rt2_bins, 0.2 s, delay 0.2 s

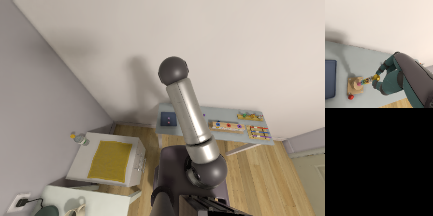R 460 -12 190, 0 0 -100, 85 -53 0, 6, tips 15 32 124, 15 61 125, 6 45 63, -10 43 56, -22 42 51. Base. Head 5 59. Camera 11 161 997, 52 5 -85, 9 -100 0

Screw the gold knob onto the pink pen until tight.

0 128 128 128 128 128 171 230 127 121 130 127 136 130 128 128 128 128 128 128 128 128 128 128 128 128 128 128
